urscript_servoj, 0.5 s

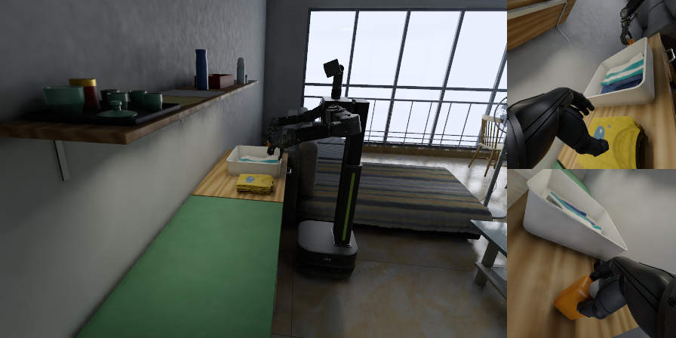R joints 38 59 -47 79 101 -55 -59, 528 -331 865, 3 4 -100, 53 85 5, 30, tips 13 16 105, 18 59 105, 4 59 105, -10 58 102, -23 55 92. L joints 80 104 -96 112 134 -39 -65, 396 398 1002, 18 -18 -97, -69 68 -25, 52, tips 12 -7 104, 18 -72 105, 3 -72 105, -11 -71 102, -24 -74 91. Torso joints 764. Base. Camera 279 1964 1500, 15 -93 -35, -99 -16 2
servoj([0.6575, 1.0217, -0.8234, 1.3720, 1.7549, -0.9667, -1.0342]) # right
rq_move(161) # right
set_thumb([0.013, 0.016, 0.105]) # right
set_index([0.018, 0.059, 0.105]) # right
set_middle([0.004, 0.059, 0.105]) # right
set_ring([-0.010, 0.058, 0.102]) # right
set_little([-0.023, 0.055, 0.092]) # right
servoj([1.3953, 1.8180, -1.6790, 1.9554, 2.3344, -0.6784, -1.1333]) # left
rq_move(89) # left
set_thumb([0.012, -0.007, 0.104]) # left
set_index([0.018, -0.072, 0.105]) # left
set_middle([0.003, -0.072, 0.105]) # left
set_ring([-0.011, -0.071, 0.102]) # left
set_little([-0.024, -0.074, 0.091]) # left
set_torso([0.764])
set_base([0.000, 0.000, 0.0000])

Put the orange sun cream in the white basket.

servoj([0.6934, 1.0635, -0.8089, 1.4373, 1.7550, -1.0143, -0.9754]) # right
rq_move(210) # right
set_thumb([0.013, 0.039, 0.099]) # right
set_index([0.017, 0.046, 0.102]) # right
set_middle([0.003, 0.051, 0.103]) # right
set_ring([-0.011, 0.055, 0.101]) # right
set_little([-0.023, 0.053, 0.092]) # right
servoj([1.3956, 1.8191, -1.6795, 1.9558, 2.3353, -0.6786, -1.1347]) # left
rq_move(88) # left
set_thumb([0.012, -0.006, 0.104]) # left
set_index([0.018, -0.071, 0.105]) # left
set_base([0.000, 0.000, 0.0001])
